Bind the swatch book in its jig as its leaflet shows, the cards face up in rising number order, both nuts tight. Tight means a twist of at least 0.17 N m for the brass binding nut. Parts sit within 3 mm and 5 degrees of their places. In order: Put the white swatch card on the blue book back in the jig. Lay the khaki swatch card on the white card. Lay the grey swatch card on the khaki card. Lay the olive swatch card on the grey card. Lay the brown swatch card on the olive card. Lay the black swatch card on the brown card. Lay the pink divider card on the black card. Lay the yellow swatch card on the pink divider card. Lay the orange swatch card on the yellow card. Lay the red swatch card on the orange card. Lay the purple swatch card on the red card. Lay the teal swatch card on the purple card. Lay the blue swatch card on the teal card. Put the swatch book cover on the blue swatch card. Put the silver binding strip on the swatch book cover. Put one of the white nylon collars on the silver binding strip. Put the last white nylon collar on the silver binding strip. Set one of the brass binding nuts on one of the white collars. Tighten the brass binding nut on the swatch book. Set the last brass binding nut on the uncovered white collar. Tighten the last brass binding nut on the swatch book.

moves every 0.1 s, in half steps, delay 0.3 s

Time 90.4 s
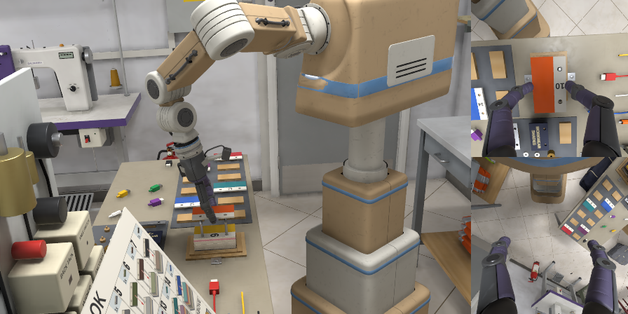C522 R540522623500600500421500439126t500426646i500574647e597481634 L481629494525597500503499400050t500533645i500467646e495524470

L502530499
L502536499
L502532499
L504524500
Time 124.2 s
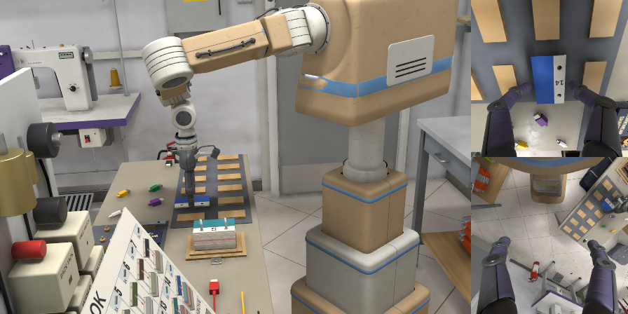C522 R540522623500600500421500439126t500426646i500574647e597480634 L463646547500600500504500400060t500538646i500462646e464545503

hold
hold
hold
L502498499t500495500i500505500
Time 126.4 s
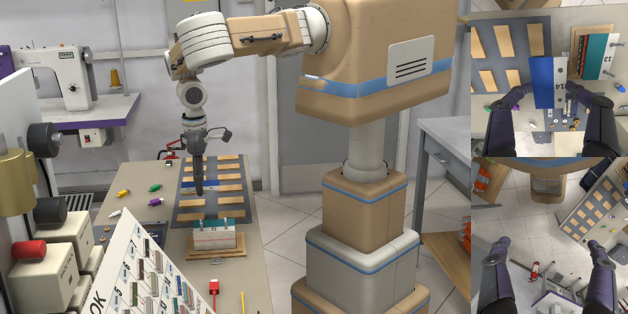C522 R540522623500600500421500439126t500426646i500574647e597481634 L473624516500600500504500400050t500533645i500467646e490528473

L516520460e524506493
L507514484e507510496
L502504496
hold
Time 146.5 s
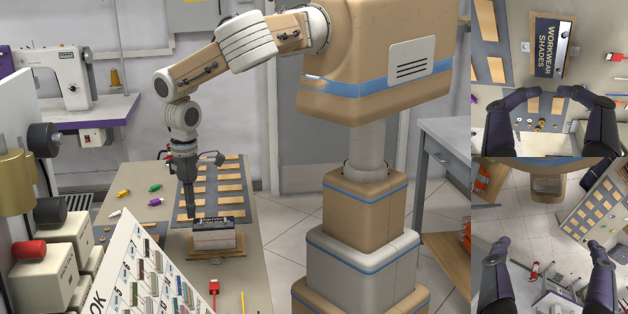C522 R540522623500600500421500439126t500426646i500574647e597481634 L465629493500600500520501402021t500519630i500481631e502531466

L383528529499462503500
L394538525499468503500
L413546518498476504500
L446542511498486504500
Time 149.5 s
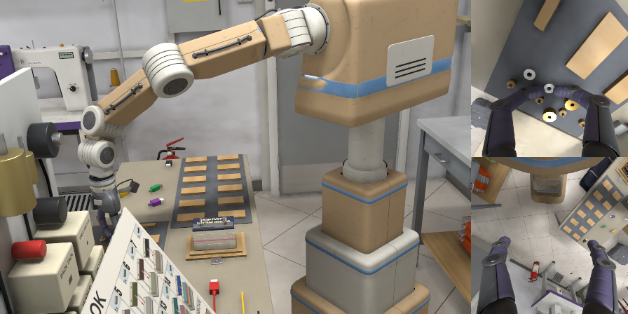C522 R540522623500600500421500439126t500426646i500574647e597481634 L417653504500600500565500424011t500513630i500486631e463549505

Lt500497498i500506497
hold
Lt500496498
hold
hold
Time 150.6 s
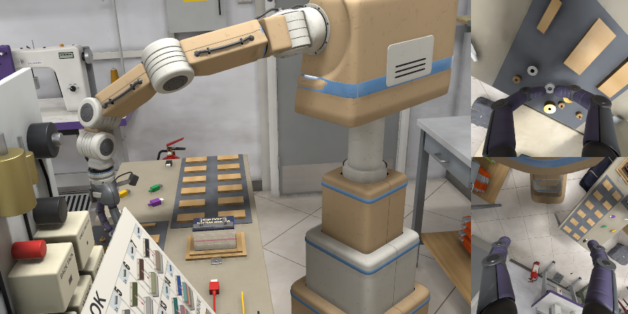C522 R539522623500600500421500439126t500426646i500574647e597481634 L417646504500600500565500424010t500514630i500487630e464546502

L593446476499546498500
L612478469499558498500e575482419
L624492467499560498500e580460430
L621496469501552497500e578448443
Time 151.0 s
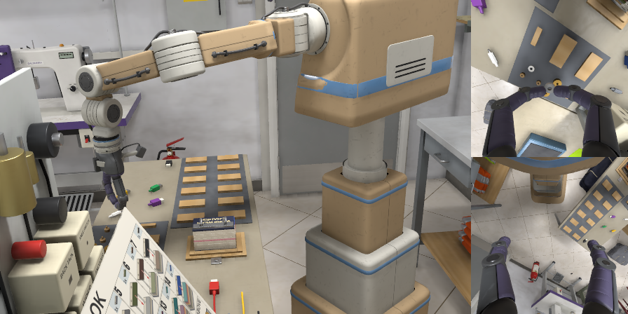C522 R540522623500600500421500439126t500426646i500574647e597481634 L425627502499600500552501415010t500514630i500487630e472539488

L621498469501540497500
L621498469501528497500
L608500471502516499500
L592504474
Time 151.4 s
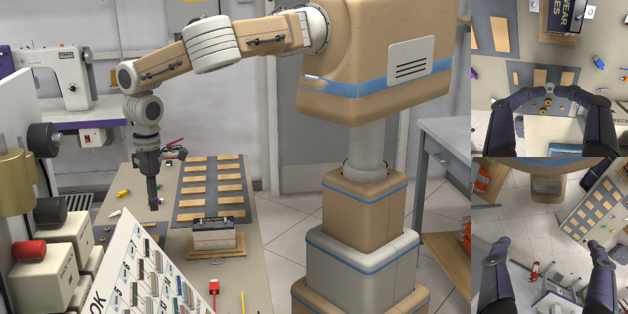C522 R540522623501600500421500439126t500426646i500574647e597481634 L450626495499600499514500401010t500514630i500487630e490531472

L562510483
L536514490
L517510497501500497500
L509504499
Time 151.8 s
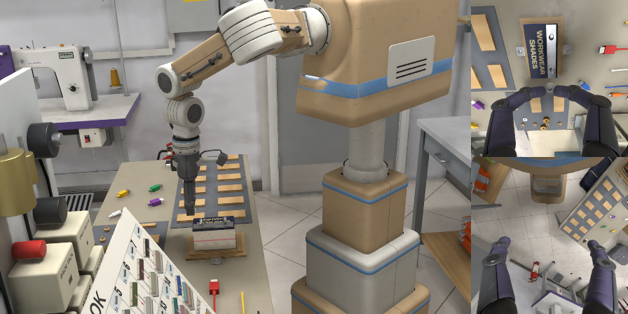C522 R540522623500600500421500439126t500426646i500574647e597481634 L471627490499600500504500400010t500514630i500487630e507526465

hold
hold
hold
L502498499
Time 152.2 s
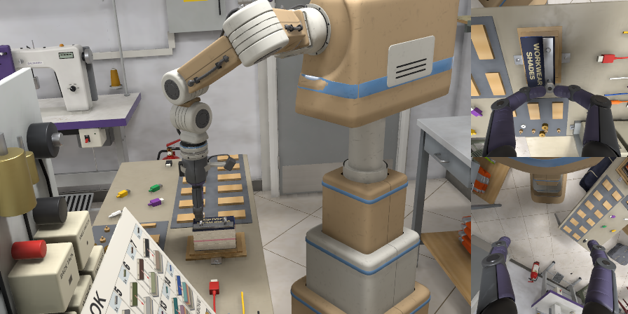C522 R539522623500600500421500439126t500426646i500574647e597481634 L474629489500600500504500400010t500514630i500487630e510526464

L500504500
L501508502
L501508502
L502508499
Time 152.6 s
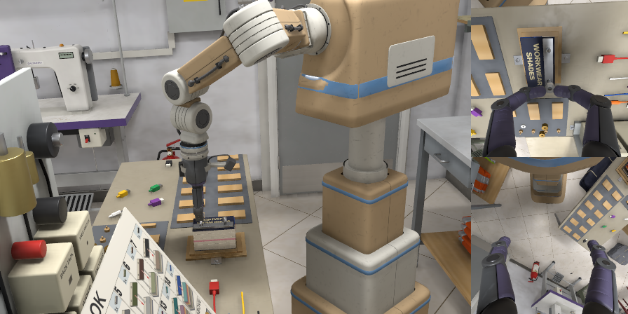C522 R540522623500600500421500439126t500426646i500574647e597481634 L474629489500600500505500400010t500514630i500487630e509526464

L503508498
L503508501
L503508501e497516499
L503508501e497514499
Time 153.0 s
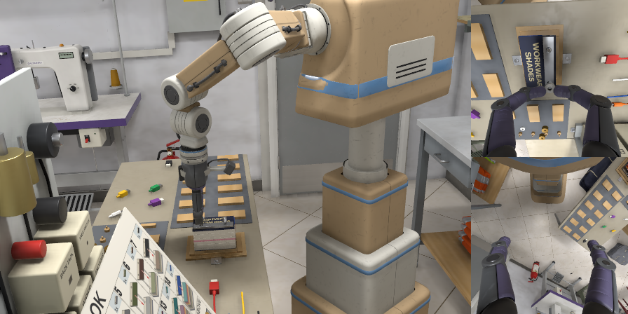C522 R540522623500600500421500439126t500426646i500574647e597481634 L474632489500600500505500400010t500514630i500487630e508528464

L502506499
L502504499
hold
L503498501
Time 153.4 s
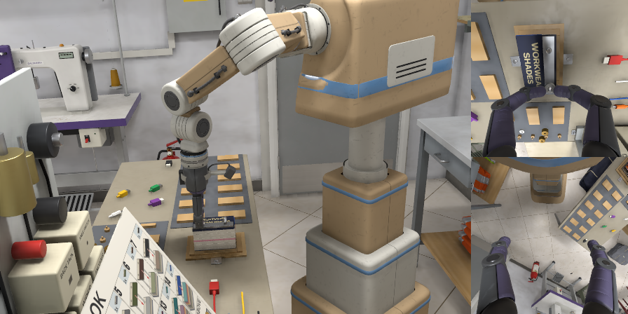C522 R540522623500600500421500439126t500426646i500574647e597481634 L474634489500600500504500400010t500514630i500487630e508530464

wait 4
L502498499
hold
hold
Lt500497499i500505498
Lt500499499i500502499
Lt500501500i500499500
Lt500504500i500497500
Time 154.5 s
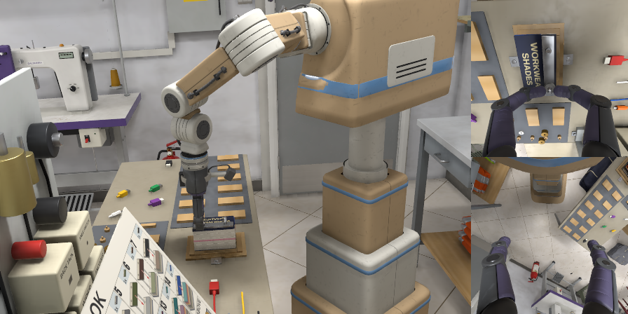C522 R540522623500600500421500439126t500426646i500574647e597481634 L474635489500600500505500400010t500514630i500487630e507530464

Lt500505500i500495500
Li500495500
Lt500502500
hold
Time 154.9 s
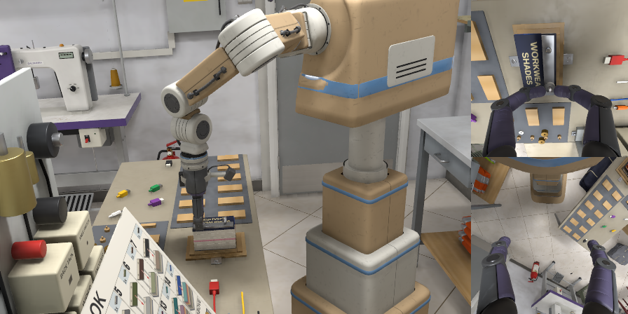C522 R540522623500600500421500439126t500426646i500574647e597481634 L473635489500600500505500400012t500515630i500486630e507530464

L503494501
L498476501
L490458506
L458464520
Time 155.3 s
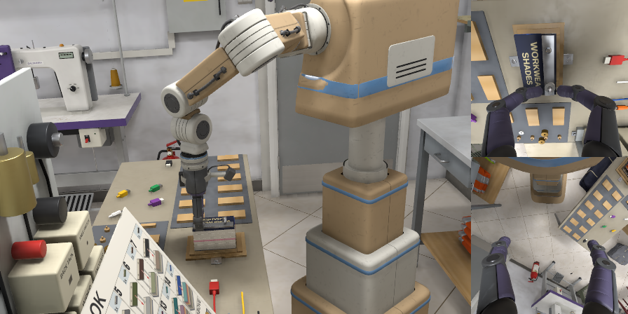C522 R540522623500600500421500439126t500426646i500574647e597481634 L474635489500600500505500400021t500519630i500482630e507530464

L425482534
L401502544
L394516548
L392522549
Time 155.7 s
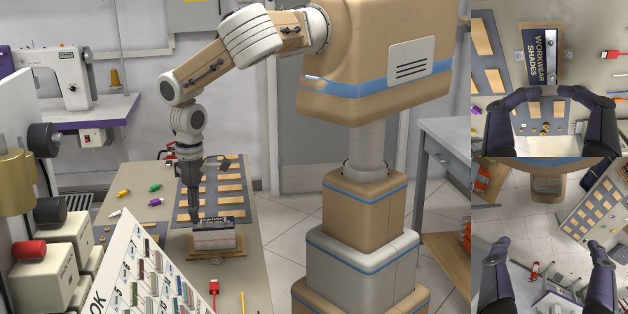C522 R540522623500600500421500439126t500426646i500574647e597481634 L469629491500600500505500400021t500519630i500482630e505528465

L390524550
L390526550
L395530547
L412540540
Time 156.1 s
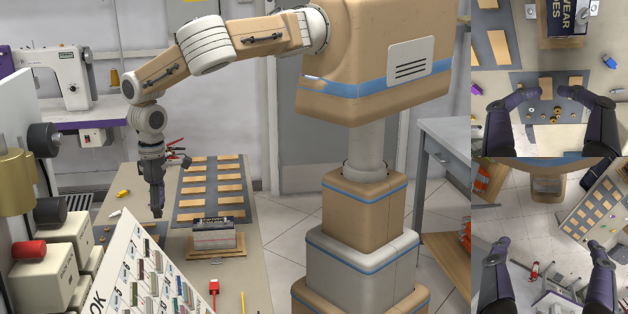C522 R539522623500600500421500439126t500426646i500574647e597481634 L447632501501600501505500400021t500519630i500482630e485533476

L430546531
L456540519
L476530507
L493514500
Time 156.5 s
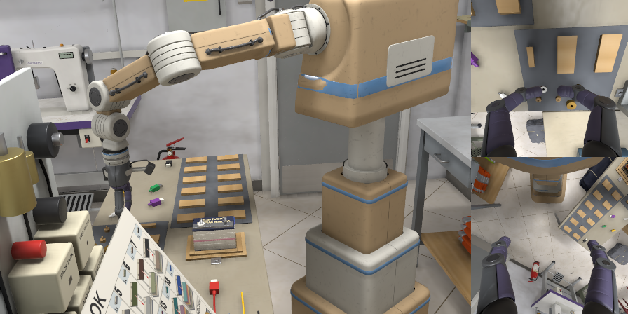C522 R539522623500600500421500439126t500426646i500574647e597481634 L424640511501600501505501400021t500519630i500482630e468541495

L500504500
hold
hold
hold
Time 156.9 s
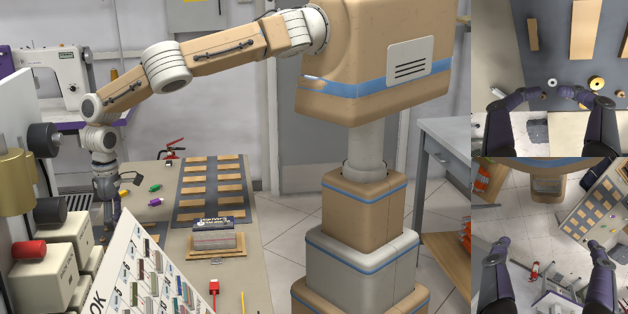C522 R540522623500600500421500439126t500426646i500574647e597481634 L417647514501600501504500400021t500519630i500482630e463547505

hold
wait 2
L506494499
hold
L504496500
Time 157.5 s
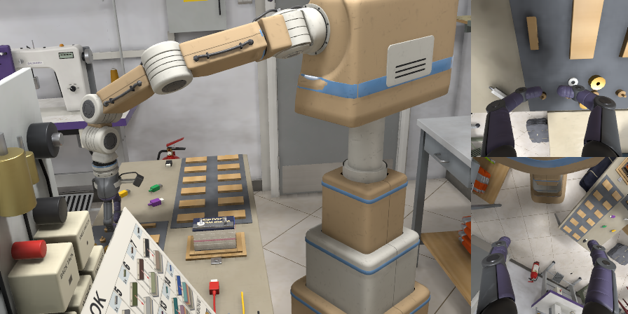C522 R540522623500600500421500439126t500426646i500574647e597481634 L417648514500600500505500400021t500519630i500482630e463547505

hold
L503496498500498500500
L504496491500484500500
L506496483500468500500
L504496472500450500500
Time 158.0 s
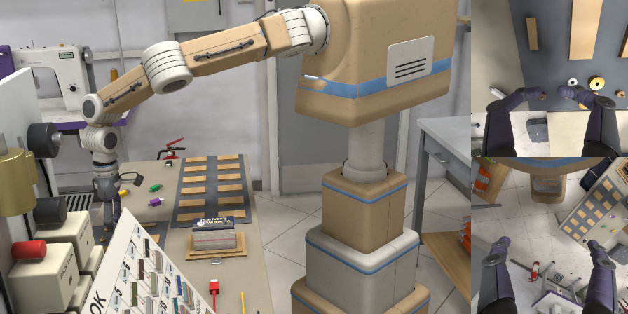C522 R540522623500600500421500439126t500426646i500574647e597481634 L417647514500600500505500400021t500519630i500482630e463547505

L506496466500438500500
L506496466500438500500
L505496469500448500500
L504496479501464502500
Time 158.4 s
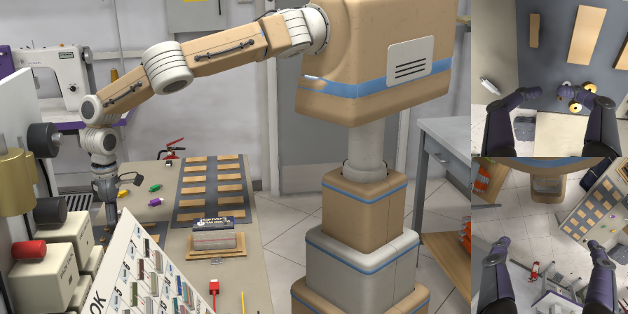C522 R540522623500600500421500439126t500426646i500574647e597481634 L417647510500600500526500404021t500519630i500482630e464547504

L505496488501478502500
L506496494500490500500
L504496500500496500500
hold
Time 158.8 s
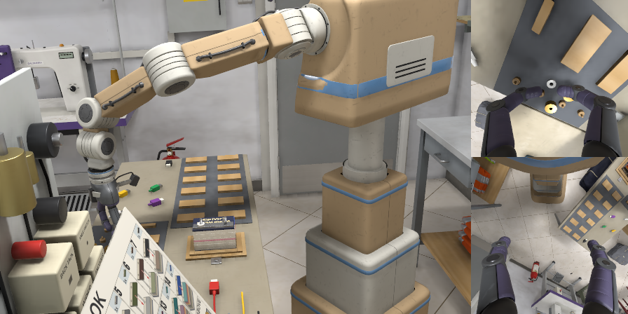C522 R540522623500600500421500439126t500426646i500574647e597481634 L417647504500600500561500421021t500519630i500482630e465547502

L504496500
hold
hold
L506506499
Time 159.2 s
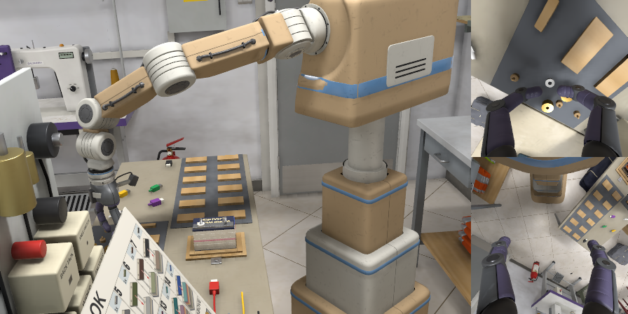C522 R539522623500600500421500439126t500426646i500574647e597481634 L417647503500600500565500424021t500519630i500482630e465547501

L506514499
L504518500
L504516500
L504510500498500501500
L505504501
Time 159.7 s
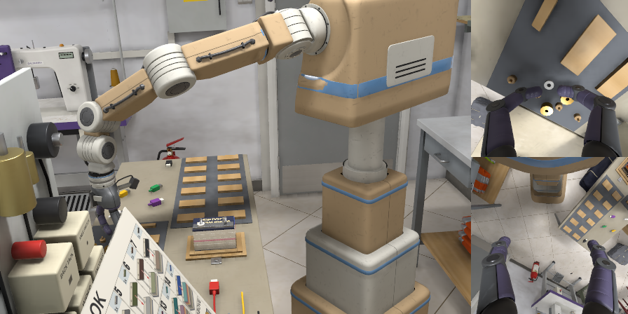C522 R540522623500600500421500439126t500426646i500574647e597481634 L418650503500600500565500424021t500519630i500482630e465548502

hold
hold
hold
Lt500494500i500505500
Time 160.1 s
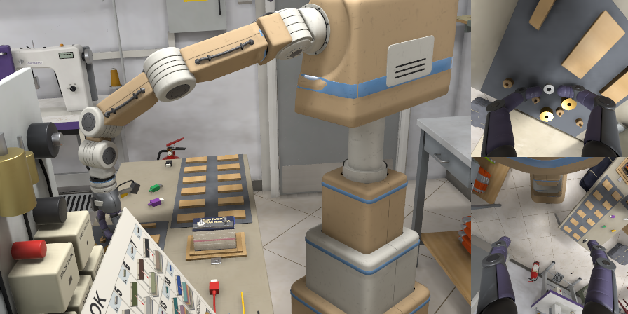C522 R539522623500600500421500439126t500426646i500574647e597481634 L418653503500600500565500424021t500519630i500482630e464550504

hold
Li500505500
Lt500497500i500505500
Lt500501499i500502499
Lt500499498i500504497
Li500504497
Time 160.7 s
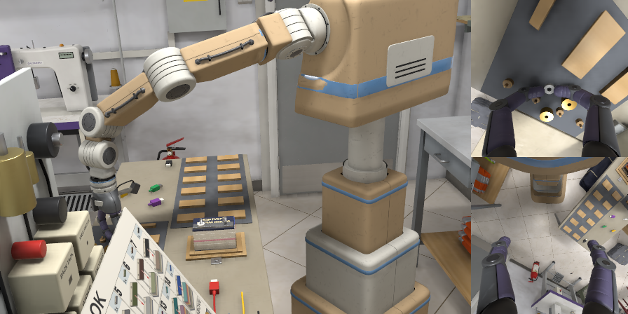C522 R540522623500600500421500439126t500426646i500574647e597481634 L418653503500600500565500424012t500514630i500485631e464550504

Lt500497499i500505498
Li500505498
hold
Lt500496499i500506498
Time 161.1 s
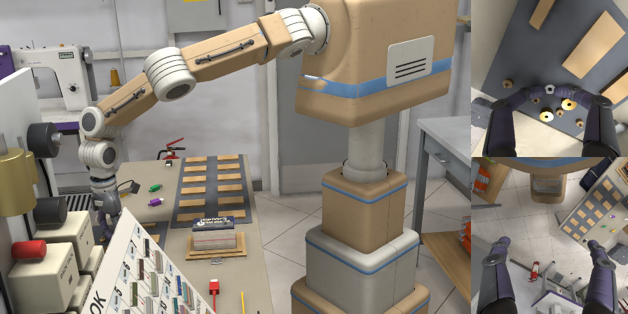C522 R539522623500600500421500439126t500426646i500574647e597481634 L418653503500600500565500424011t500515629i500487630e464551504

L504494500
L504474500
L504450500
L504422500
L511402498500502500500
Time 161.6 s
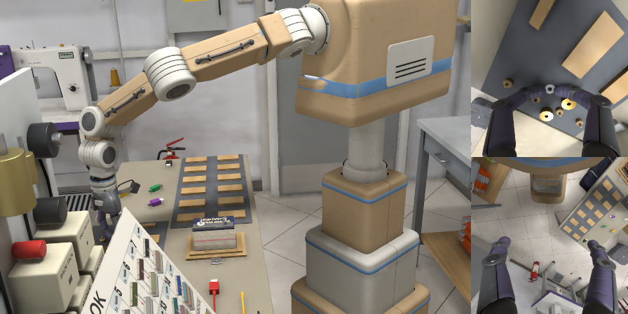C522 R539522623500600500421500439126t500426646i500574647e597481634 L418652503500600500565500424011t500514630i500487631e464550503

L536400495500512500500
L566414489501524497500
L593444481501536497500
L614478477499544498500t500495497i500506497e571466426
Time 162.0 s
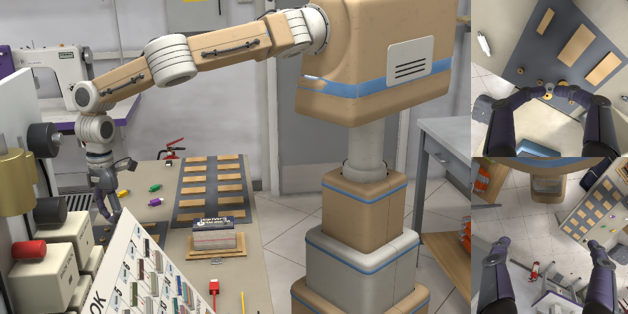C522 R539522623500600500421500439126t500426646i500574647e597481634 L419635503499600500564501423010t500514630i500487631e467542496

L628494476501548497500e578470431
L630498477501548497500e580468442
L625498476501544497500e578470452
L625498476501538497500e583474456
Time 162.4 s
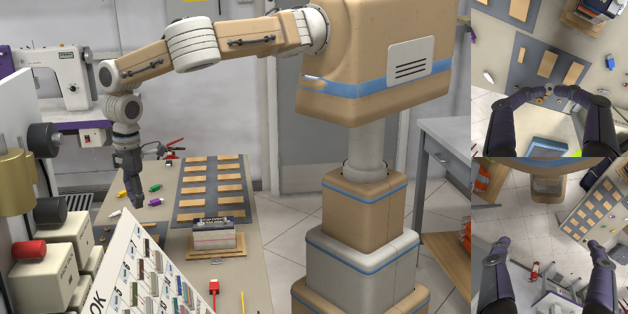C522 R540522623501600500421500439126t500426646i500574647e597481634 L439626499499600499540500408010t500514630i500487631e480532480

L626498477502528496500
L624500478502520496500
L611502479502510499500
L588504484
